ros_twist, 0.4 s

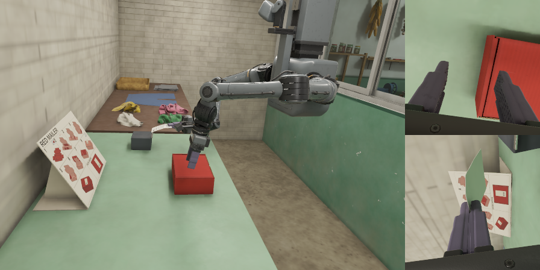R 599 -239 157, 99 9 -4, -4 1 -100, 0. L 610 264 168, 21 -4 -98, -16 -99 0, 59. Base. Camera 896 1274 643, -29 -90 -32, -96 28 7

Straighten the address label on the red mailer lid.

right_twist: {linear: {x: -0.053, y: 0.225, z: -0.001}, angular: {x: 0.00, y: 0.00, z: 0.03}}
right_gripper: {position: 0.000}
left_twist: {linear: {x: 0.006, y: -0.026, z: -0.012}, angular: {x: 0.02, y: 0.13, z: 0.01}}
left_gripper: {position: 0.052}
cmd_vel: {linear: {x: 0.000, y: 0.000}, angular: {z: 0.000}}
